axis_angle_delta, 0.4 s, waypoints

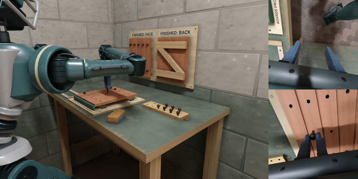R 436 -221 109, -1 -1 -100, 50 87 -1, 14. L 303 103 116, 1 1 -100, -80 61 0, 61. Base. Camera -481 -709 361, 91 32 -26, 33 -94 -1

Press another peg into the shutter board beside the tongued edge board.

right position: -0.9 12.6 0.0; rotation: 0.90 -0.38 0.19 0.3; gripper: 0.0
left position: 0.0 0.0 0.0
